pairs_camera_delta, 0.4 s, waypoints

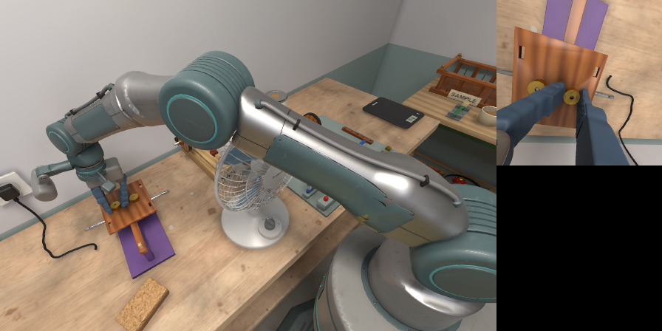R -390 118 695, -5 76 65, -83 32 -45, 25. Base. Camera 658, -4 -71 -70

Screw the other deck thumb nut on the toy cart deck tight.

position x=+0 y=-7 z=+9 rotation rx=+2.7 ry=+39.3 rz=+38.7 grip=-6 | base forward=+0 left=+0 turn_left=+0.0
